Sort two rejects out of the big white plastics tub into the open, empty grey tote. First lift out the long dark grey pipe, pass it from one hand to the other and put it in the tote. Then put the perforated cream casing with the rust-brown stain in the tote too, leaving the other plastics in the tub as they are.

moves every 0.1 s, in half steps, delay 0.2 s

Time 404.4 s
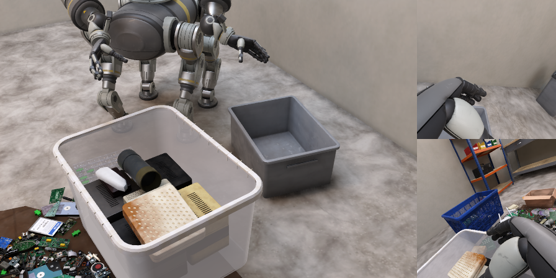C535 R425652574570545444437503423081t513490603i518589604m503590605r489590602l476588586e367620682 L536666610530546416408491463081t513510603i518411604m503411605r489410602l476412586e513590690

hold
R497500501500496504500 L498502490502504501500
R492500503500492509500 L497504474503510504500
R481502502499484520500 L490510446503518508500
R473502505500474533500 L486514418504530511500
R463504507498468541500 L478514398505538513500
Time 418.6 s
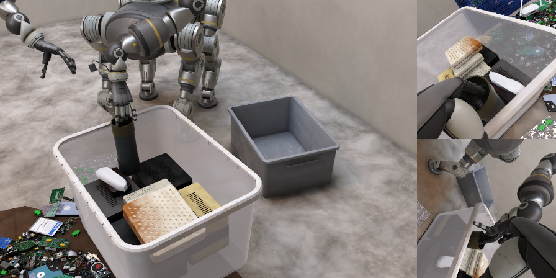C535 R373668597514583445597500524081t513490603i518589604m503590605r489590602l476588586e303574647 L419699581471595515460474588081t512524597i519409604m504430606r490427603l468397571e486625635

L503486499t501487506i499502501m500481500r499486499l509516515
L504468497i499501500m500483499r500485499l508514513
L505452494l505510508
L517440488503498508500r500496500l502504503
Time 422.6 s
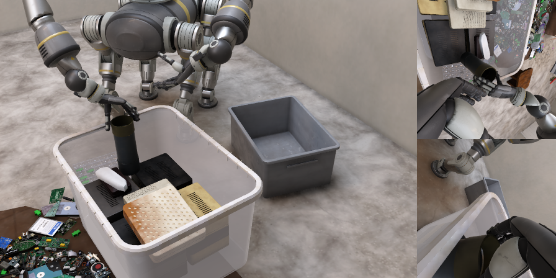C535 R425704572523591466583500556081t513490603i518589604m503590605r489590602l476588586e368603609 L460656574405485526520403515081t513510603i518411604m504410605r489410602l477413586e528603633

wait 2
Rt500502501i500498501m500498500r500498500l500499501
R500500500t500505501i500495501m500495500r500495500l500497502
Rt500504501
Rt500504500i500495500m500495500r500495500l500497502
Rt500506500i500495500m500495500r500495500l500497502
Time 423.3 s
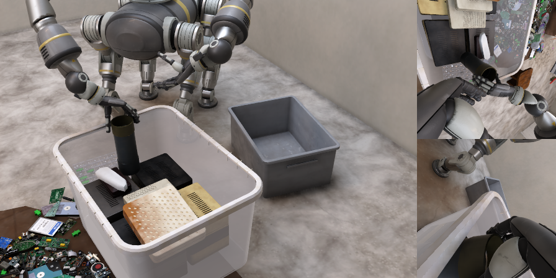C535 R425704572523591466583500556079t513494604i518584605m503586605r490586602l476585587e368603610 L460656574405484526520403515081t513510603i518411604m504410605r489410602l477413586e528603633

Ri500495500m500495500r500495500l500496502
Rt500506500i500495500m500495500r500495500l500496502
Rt500506500i500495500m500495500r500495500l500496502
Rt500501500i500499500m500495500r500495500l501496502
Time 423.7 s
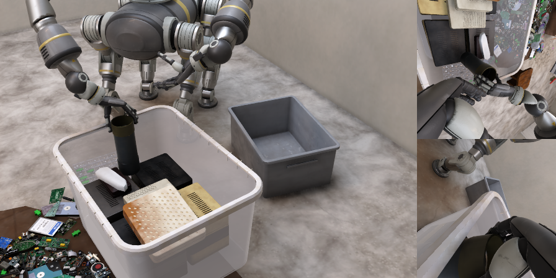C535 R425704572523591466583500556069t513499604i518579605m503581605r490581602l476581589e368603610 L460656574405484526520403515081t513510603i518411604m504410605r489410602l477413586e528603633

Rt500502500i500499500m500499500r500495500l501495502
Rt500518501i500492501m500497500r500499500
Rt501534497i500484500m500493500r500497500l500497501
Rt502544492i499478499m500489499r500495500
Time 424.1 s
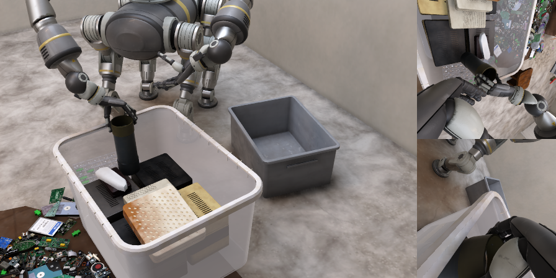C535 R425704572523591466583500556066t513499604i518578605m503578605r490577602l477576591e368603610 L460656574405484526520403515081t513510603i518411604m504410605r489410602l477413586e528603633

R501492498i499477499
R503480495m500488499
R505456489r501493500
R507432490t501540491i500476498
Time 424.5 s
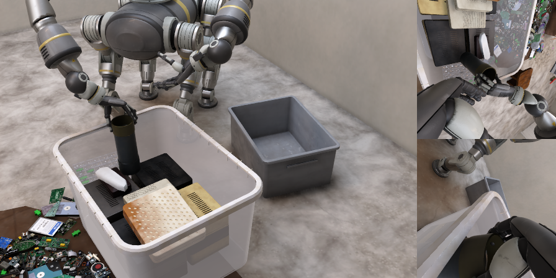C535 R425702571523591466583500556062t514503605i517578605m503578605r489578602l477574592e366601608 L460656574405484526520403515081t513510603i518411604m504410605r489410602l477413586e528603633

R504410491502502496500
R503402495507506490500
R495408497511512481500
R489418504516518472500
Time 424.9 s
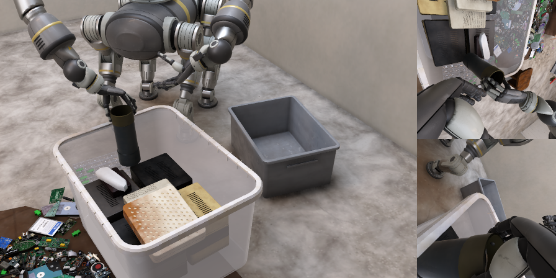C535 R426688569524591467584498555062t514503605i517578605m503578605r489578602l477574592e355588601 L460656574405484526520403515081t513510603i518411604m504410605r489410602l477413586e528603633

R484430506518522467500t499540492
R482440509517524464500
R476448513516526463500
R472452516515526460500
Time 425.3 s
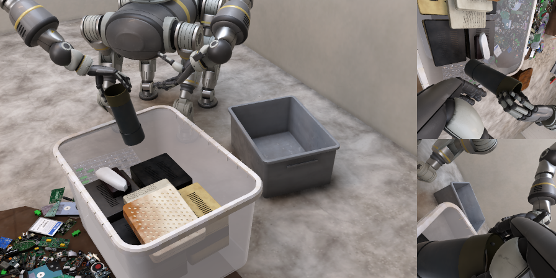C535 R424671570538588473588475541063t514503605i517578605m503578605r490578602l477574592e340587607 L460656574405484526520403515081t513510603i518411604m504410605r489410602l477413586e528603633

R469456518513524460500
R467460522510524460500
R464462525508526460500
R462466528507526459500
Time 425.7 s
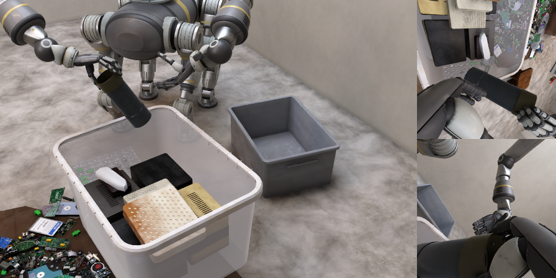C535 R419661574557578473582447521063t513503605i517578605m503578605r490578602l477574592e328594623 L460656574405484526520403515081t513510603i518411604m504410605r489410602l477413586e528603633

R458470531507526459500
R459474534504524460500
R458478533502524459500
R457482535500526458500
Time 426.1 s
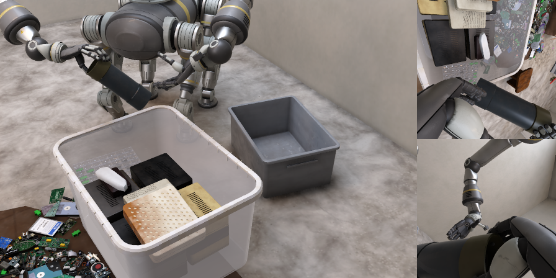C535 R411653580571560464565424503063t513503605i517578605m503578605r490578602l477574592e322600643 L460656574405484526520403515081t513510603i518411604m504410605r489410602l477413586e528603633

R456486536498526459500
R456488536496526458500
R459490534495524460500
R462492533495522464500
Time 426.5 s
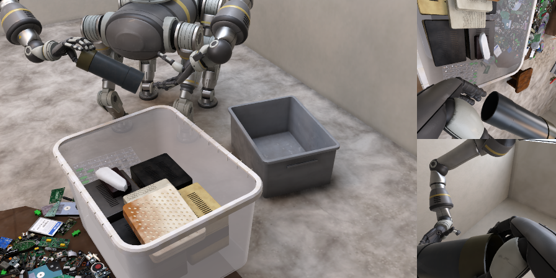C535 R402648587578537450540408494063t512503605i517577605m503578605r490578602l477574592e324605659 L460656574405484526520403515081t513510603i518411604m504410605r489410602l477413586e528603633

R471494524495518473500
R483498516497512483500
R492498507498504490500
hold
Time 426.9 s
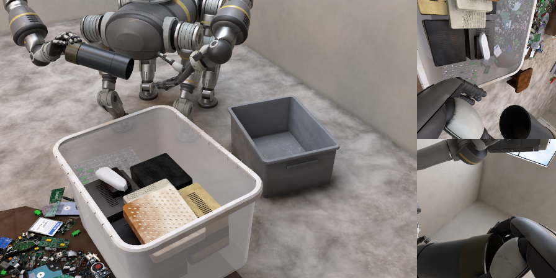C535 R394646592576518437517402493063t512503605i517577605m503578605r490578602l477574592e327608667 L460656574405484526520403515081t513510603i518411604m504410605r489410602l477413586e528603633

hold
hold
hold
Rt503540492m501488499r500493501
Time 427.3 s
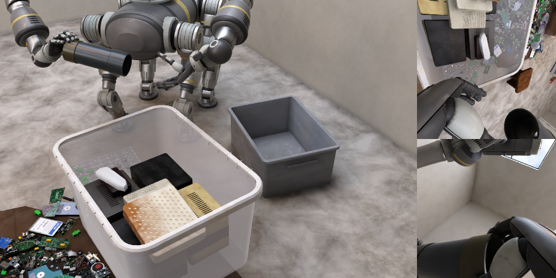C535 R393646593576515437514401493063t512503605i517577605m503578605r490578602l477574592e327608667 L460656574405484526520403515081t513510603i518411604m504410605r489410602l477413586e528603633

R503500499
R504498500
hold
Rr500494500
hold
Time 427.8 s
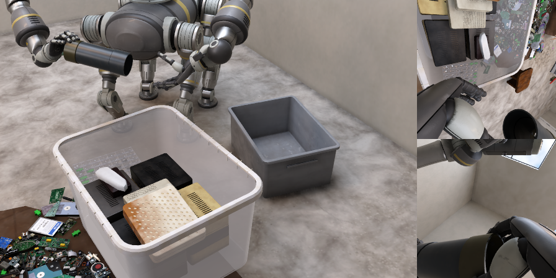C535 R394646593576515437514401493063t513503605i518577605m504578605r489578602l477574592e327609667 L460656574405484526520403515081t513510603i518411604m504410605r489410602l477413586e528603633

hold
L486498502
L469494505
L447492508502500501500
R500500500 L433490510
L429488510501500503500
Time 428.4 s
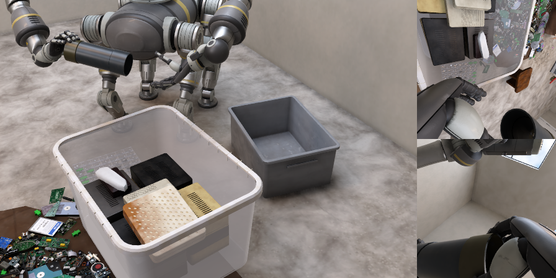C535 R394646593576515437514401493063t513503605i518577605m504578605r489578602l477574592e327609667 L455656575405484526520403515081t513510603i518411604m504410605r489410602l477413586e527605634

L433488510
L441490512
L450492511
L464494509
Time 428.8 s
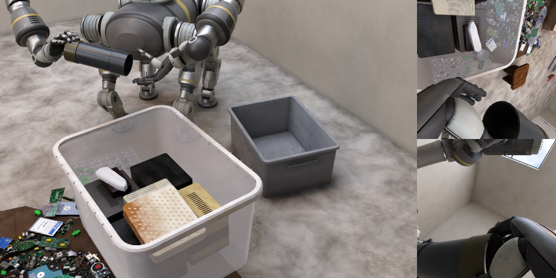C535 R394646593576515437514401493063t513503605i518577605m504578605r489578602l477574592e327609667 L439653577405483526521403514081t513510603i518411604m504410605r489410602l477413586e523608633

L474496508
hold
L497498501
hold
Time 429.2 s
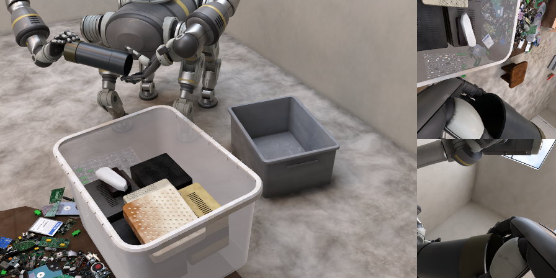C535 R394646593576515437514401493063t513503605i518577605m504578605r489578602l477574592e327609667 L433652579405483526521403514081t513510603i518411604m504410605r489410602l477413586e521609634

L500500500
Lt500499500i500502500m500502500r500502500l500502501
Lt500496501i500505501m500506500r500505500l500504502
Lt500495501i500505501r500505500l500504502
Lt500493501i500498499m500506500r500505500l500504502
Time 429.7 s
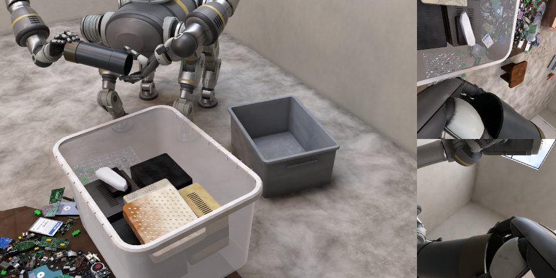C535 R394646593576515437514401493063t513503605i518578605m504578605r489578602l477574592e327609667 L433652579405483526521403514081t513509604i518415606m504412605r489412602l477416588e521609634

Lt500493500m500506500r500505500l500505502
Lm500506500r500505500l500505502
Lt500495500m500505500r500505500
Lt500494500m500501500r500505500l500504501
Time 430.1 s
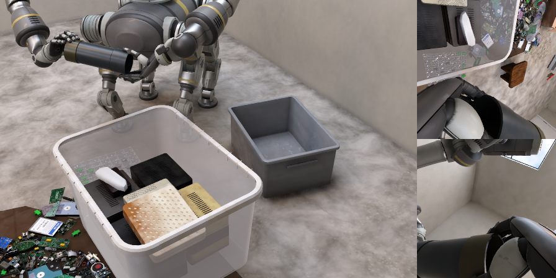C535 R394646593576515437514401493063t513503605i518578605m504578605r489578602l477574592e327609667 L433652579405483526521403514071t513502604i518417606m504419605r490418602l477422591e521609634

Lt500493500r500505500l500506500
Lt500492500i500501500m500503500r500501500l499496499
Lt501478499i500509502m500509500
Lt502464494i499517502m500513499r500502500
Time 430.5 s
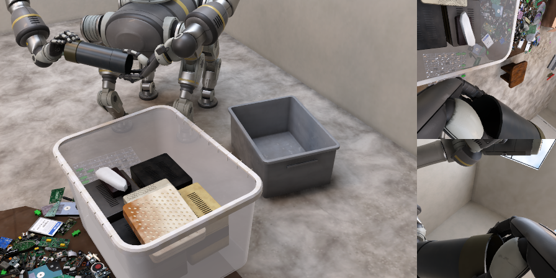C535 R394646593576515437514401493063t513503605i518578605m504578605r489578602l477574592e327609667 L433652579405483526521403514067t513498604i518416606m504420605r490423602l477427592e521609634

Lt502460492i499517502m500514499r500504500
Lt502459491i499517501m500515499r500506500l501500500
Li499515501l500501500
Lr500503500
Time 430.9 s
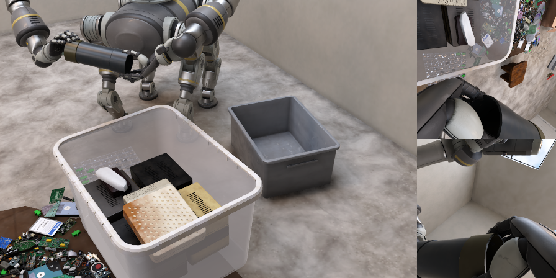C535 R394646593576515437514401493063t513503605i518578605m504578605r489578602l477574592e327609667 L433652579405483526521403514062t513497605i518422607m503422605r489424602l477422591e521609634

Li499513501r500501500
Rt501531496i500482500m500491499r501495500
Rt500511500i500494500m500497500r500498500
Rt500499500i500501500m500501500r500501500
Rl500501500
Ri500501500m500501500r500502500l500502500
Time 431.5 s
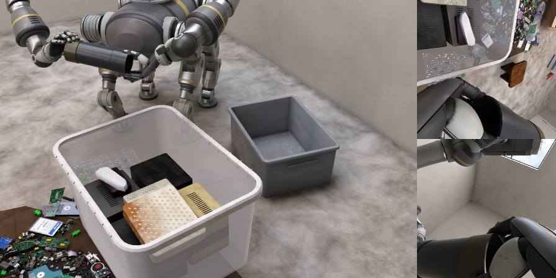C535 R394646593576515437514401493064t514502604i518578605m504578605r489578602l477574592e327609667 L433652579405483526522403514062t513497605i518422607m503422605r489424602l476423591e521609634

Rt500501500i500501500m500502500 Lt502458490m501514499r501503500
Rt500499500i500503500m500504500r500504500l500503499
Rt500494500i500506500m500507500r500507500l500508497
Rt500490499i500506500m500509500r500507500l500509496
Rt500489497i500505500r500506500l500509495
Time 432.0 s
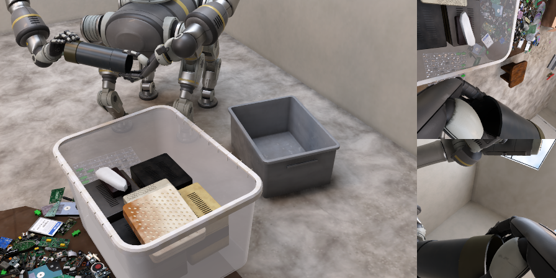C535 R394646593576515437514401493071t513498604i518581605m503582605r489582602l477577591e327609667 L433652579405483527521403514062t513497605i518422607m503422605r489424602l476423591e521609634

Rt500492497i500504499r500504500
Rt499498499
Rt499502501
hold
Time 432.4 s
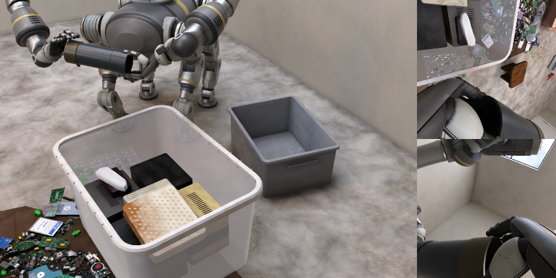C535 R394646593576515437514401493081t513487602i518588605m503589605r489589602l477584588e327609667 L433652579405483526521403514062t513496605i518422607m503422605r489424602l476423591e521609634

hold
Rl499503498
hold
hold
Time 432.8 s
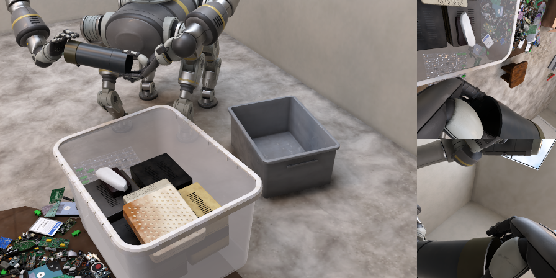C535 R394646593576515437514401493081t512489603i518589604m503590605r489590602l477585587e327609667 L433652579405483526521403514062t513496605i518422607m503422605r489424602l476423591e521609634

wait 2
R497500501
R488498503
R474496508
R453492515501500503500 L510500498
R435490520504500506500e459462516 L522502495
R423494525511500514500e445446522 L547500489503500495500i498513501m502515499
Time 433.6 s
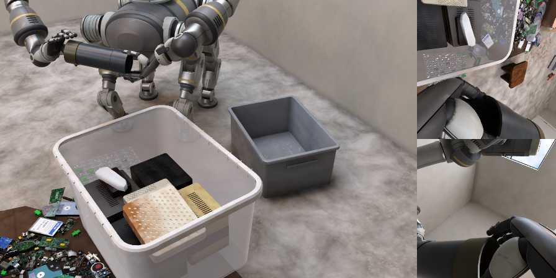C535 R390646594576515437514401493081t512489603i518589604m503590605r489590602l477585587e324606669 L434652579405483526521403514062t513496605i518422607m503422605r489424602l476423591e521609634

R423502527520500523500 L572496488505500485500
R427514531529500532500 L596486491509500473500
R435524533533500538500 L609476495511498463500
R447536537533500538500 L615472505510496456500
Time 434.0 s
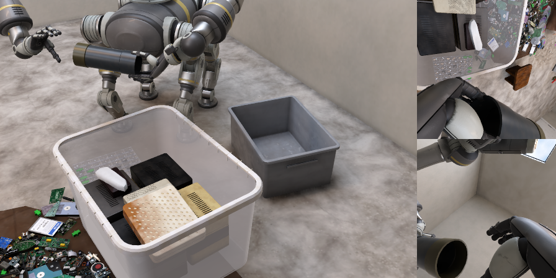C535 R372646600571536440530407480081t512489603i518589604m503590605r489590602l477585587e312593674 L449652577404493526510401510062t513496605i517422607m503421605r490424602l476423591e530601632

R458542533529500536500 L618472513511496454500
R472536526524500529500 L616474523512494452500
R483526516515500519500 L611478532509494453500e552388507
R493514510509500509500 L607480541509494453500e532424540
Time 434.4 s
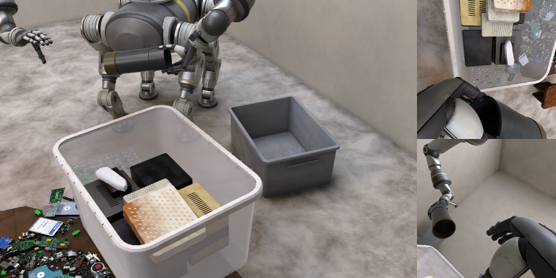C535 R363654607559563450551422463081t512489603i518589604m503590605r489590602l477585587e306582678 L471648578405520523480402503062t513496605i517422607m504421605r490424602l476423591e547577630

R498504504503500504500 L608482548507492452500
L607486554505490453500
L604490561503490453500
L600494568501490452500
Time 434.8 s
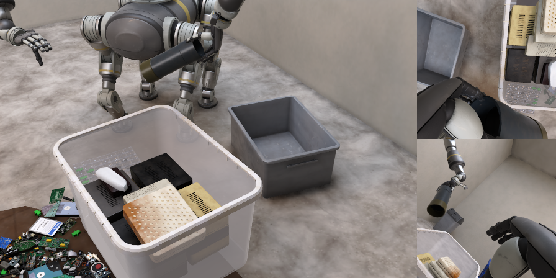C535 R361657609555569453555428459081t512489603i518589604m503590605r489590602l477585587e305581679 L497644588419555520443418495062t513496605i517422607m504421605r490424602l476423591e552563641

L598496574501490452500i499512501r500504501
L592500580498488453500
L588506585497488452500
L581512590497488452500
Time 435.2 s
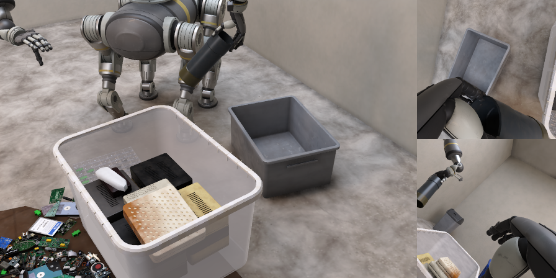C535 R361657609555569453555428459081t512489603i518589604m503590605r489590602l477585587e305581679 L516644601439577515421439490062t513496605i517422607m504421605r489424602l476423591e551556659

L573518593494490453500e472480573
L565528596492490452500e468490571
L558536597491490454500e461506572
L547550596491492458500e454526569
